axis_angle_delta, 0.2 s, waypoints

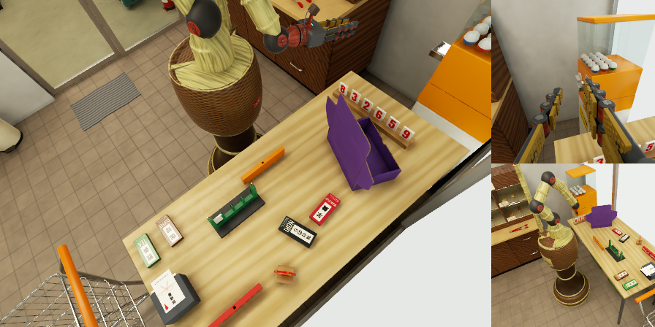R 481 204 1205, 58 78 -24, 80 -60 0, 34. Base. Camera 669 -669 1870, -33 34 -88, 87 48 -14

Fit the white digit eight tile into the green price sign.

position: 0.2 0.3 -1.4; rotation: -0.63 0.49 -0.60 10.0
base: 0.0 0.0 0.0
